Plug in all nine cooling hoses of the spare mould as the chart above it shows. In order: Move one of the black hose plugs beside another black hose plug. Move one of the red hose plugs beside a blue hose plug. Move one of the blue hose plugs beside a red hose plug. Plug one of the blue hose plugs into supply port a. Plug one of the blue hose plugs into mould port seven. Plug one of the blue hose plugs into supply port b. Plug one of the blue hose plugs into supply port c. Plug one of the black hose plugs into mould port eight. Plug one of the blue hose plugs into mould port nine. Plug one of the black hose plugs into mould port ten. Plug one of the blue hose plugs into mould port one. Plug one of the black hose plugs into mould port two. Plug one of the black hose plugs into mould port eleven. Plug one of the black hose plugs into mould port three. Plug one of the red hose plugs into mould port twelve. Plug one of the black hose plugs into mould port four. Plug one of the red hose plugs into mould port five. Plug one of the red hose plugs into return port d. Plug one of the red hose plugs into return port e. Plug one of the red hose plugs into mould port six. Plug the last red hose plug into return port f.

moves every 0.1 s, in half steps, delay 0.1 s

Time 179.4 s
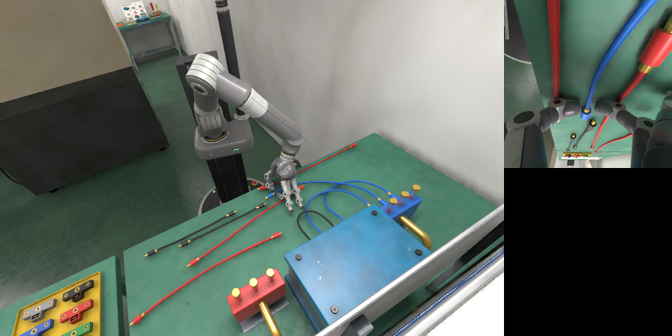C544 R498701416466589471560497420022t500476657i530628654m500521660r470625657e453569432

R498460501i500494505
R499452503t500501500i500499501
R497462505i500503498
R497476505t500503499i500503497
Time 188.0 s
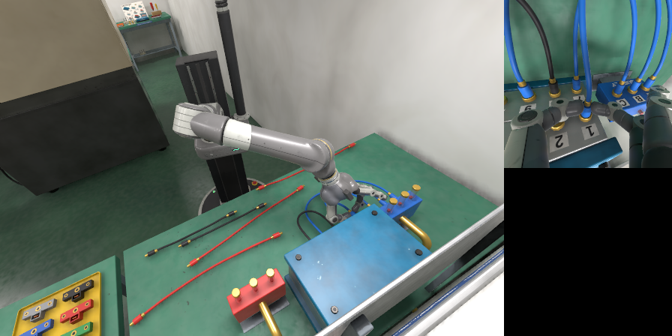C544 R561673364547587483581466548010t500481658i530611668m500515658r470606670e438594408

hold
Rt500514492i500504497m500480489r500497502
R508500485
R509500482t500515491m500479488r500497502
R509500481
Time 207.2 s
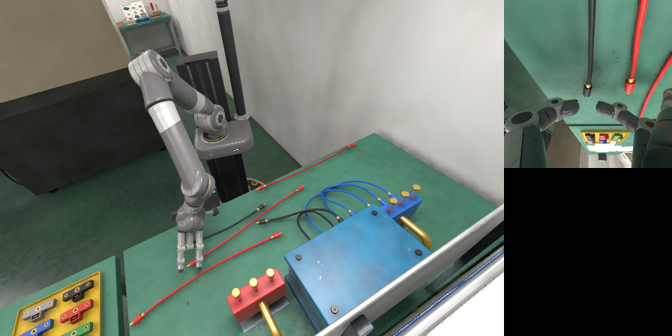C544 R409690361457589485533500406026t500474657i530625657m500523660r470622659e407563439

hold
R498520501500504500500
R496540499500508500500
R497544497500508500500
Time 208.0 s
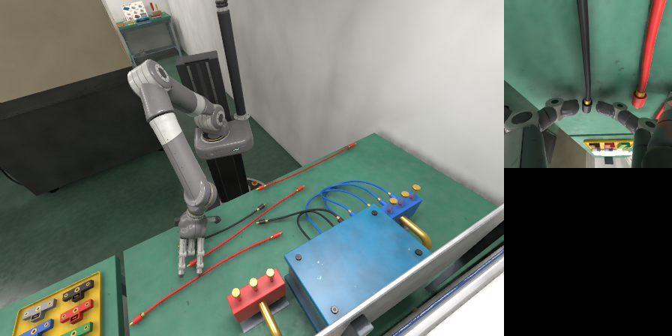C544 R408700361457589486528498404026t500474657i530630652m500523660r470622659e407568433

hold
Rm500495500
Rt500503501m500495500
R502512499508498506500t500503500m500495500
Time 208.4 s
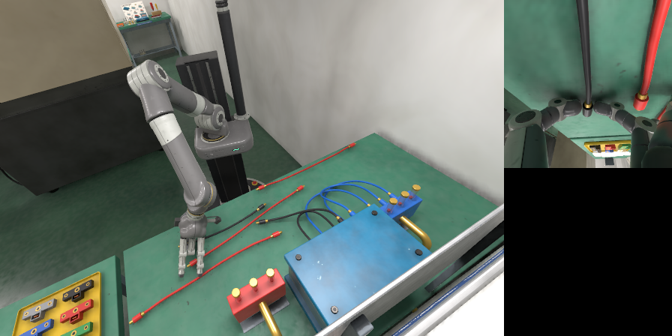C544 R408702361458590484528496404017t500478658i530632650m500518660r470621660e406568433

Rt500503500m500495500
Rt500502499m500494497r500503497
Rt500509495m500483490r500500499
Rt500516491m500474482r500497503
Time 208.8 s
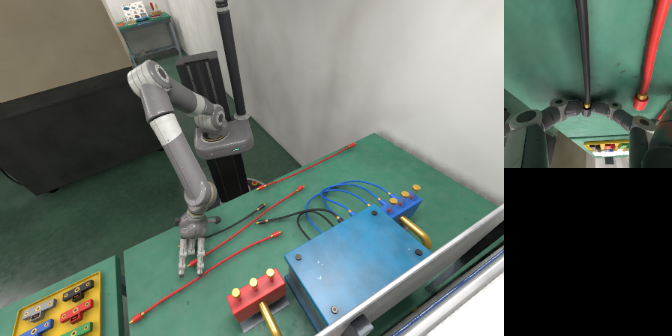C544 R408702361458589484528496404013t500480657i530632650m500515660r470621661e407568433

Rt500518490m500472481r500494505
Rm500472481r500494505
Rr500493505
Rr500494504
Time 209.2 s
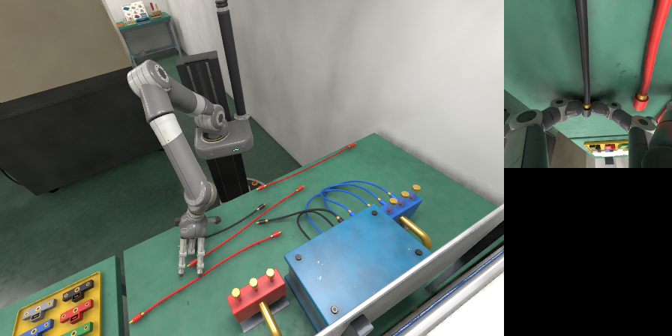C544 R408702361458589484528496404010t500481657i530632650m500514660r470614666e406568433

Rt500518490m500471481r500496503
Rr500495503
R500496500
R500472500m500471480r500498501
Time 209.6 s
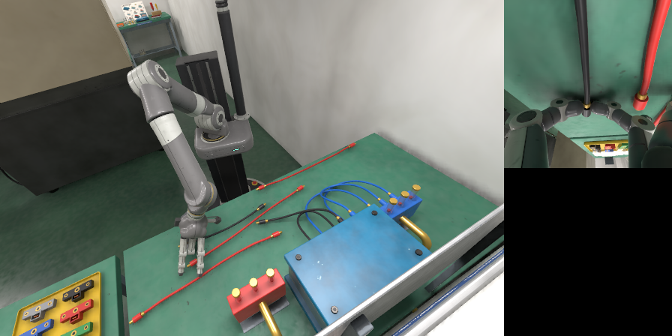C544 R408701361458589484528496404010t500481657i530632650m500514660r470607671e406568433

R504444499508496506500t500519489i500493507r500497501e505482522
R511422496506492505500i500493506r500497502
R517408495503486503500t500517491i500493506m500473482r500495502
R525394494501480502500t500518489i500493506m500470479r500495502
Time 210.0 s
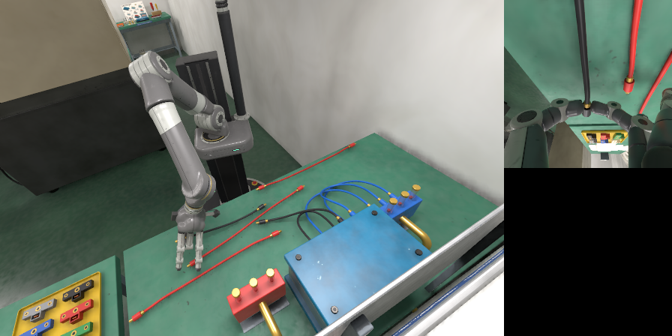C544 R410688361457589485533499405010t500481657i530622659m500514660r470603673e408564438

R529384493501476502500i500492506r500497501
R531380490501474504500i500492506r500496502
R538384488499470504500i500492506r500495502e524466564
R546386486499464503500i500492505
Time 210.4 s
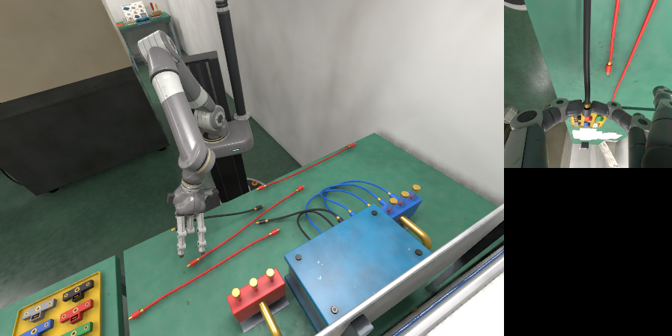C544 R416665359459588477548500412010t500481658i530614665m500514660r470599675e414554454

R551394484499458503500i500492505r500498501
R561404481497452503500i500492505
R565414479497448503500i500492505
R565422479495448504500
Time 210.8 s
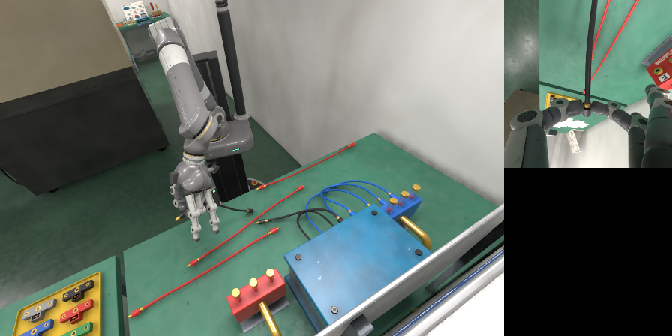C544 R430639355468586461577500436010t500481658i530604672m500514660r470595676e420548468

R568438483494446500500
R577456484495446497500
R584488488498450492500
R595530495498454486500
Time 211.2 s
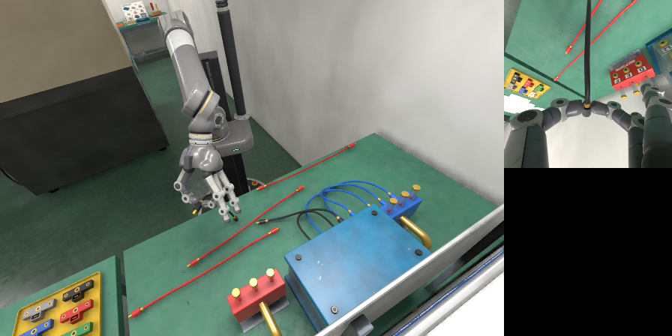C544 R444627351484585450595499468010t500481658i530599675m500514660r470595676e426545477

R597560501500458481500e471506476
R596574505502464479500e454512454
R590582505503468478500e448520437
R588588508504470480500e449528424
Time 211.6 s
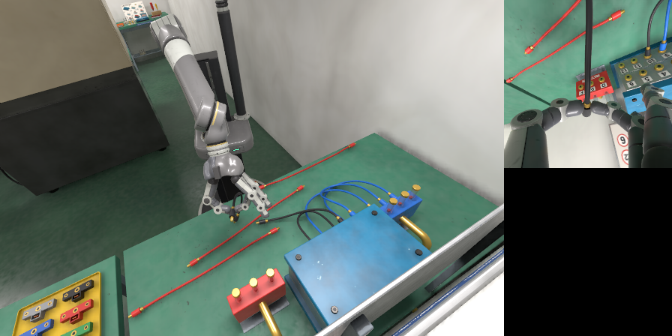C544 R469640351513585449599486502010t500481658i530599675m500514660r470595676e421547472

R589590510507472481500e449536413
R587590510509472481500
R587590510509472481500
R587590510509472481500
